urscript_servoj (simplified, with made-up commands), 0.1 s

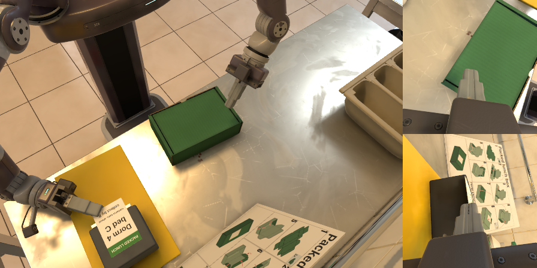R joints 45 106 -25 87 -83 -88 -79, 523 -340 83, 79 61 0, 0 1 100, 0. L joints 6 38 30 89 -109 -40 35, 491 98 132, 17 -59 -79, -97 -26 -1, 0. Torso joints 832. Base. Camera 789 -255 776, -36 31 -88, 60 80 4
right: servoj([0.7878, 1.8440, -0.4295, 1.5239, -1.4474, -1.5443, -1.3812])
right: rq_move(255)
left: servoj([0.1067, 0.6682, 0.5272, 1.5538, -1.8979, -0.6954, 0.6072])
left: rq_move(255)
set_torso([0.832])
set_base([0.000, 0.000, 0.0000])

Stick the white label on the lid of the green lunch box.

right: servoj([0.8014, 1.8025, -0.4222, 1.5940, -1.4602, -1.5484, -1.4160])
right: rq_move(254)
left: servoj([0.1071, 0.6648, 0.5292, 1.5568, -1.8956, -0.6949, 0.6037])
set_base([0.000, 0.000, -0.0001])
